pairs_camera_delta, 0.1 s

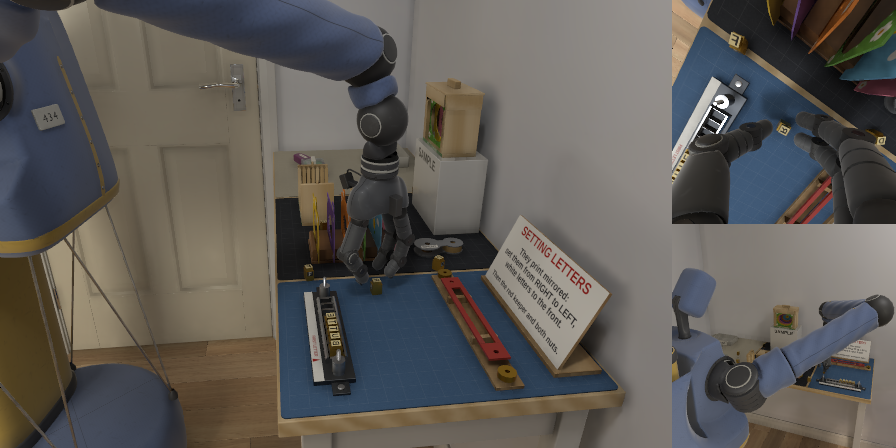R 66 76 882, -1 88 47, 79 -28 55, 29, tips 0 -26 177, 15 25 178, -15 25 178. Base. Camera 481, 0 -91 -41

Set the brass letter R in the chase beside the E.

position x=+0 y=+14 z=+6 rotation rx=+0.0 ry=-0.1 rz=+0.1 grip=-4 thumb thumb_x=+0 thumb_y=+2 thumb_z=+0 index index_x=+0 index_y=-3 index_z=-1 middle middle_x=+0 middle_y=-1 middle_z=+0 | base forward=+0 left=+0 turn_left=+0.0
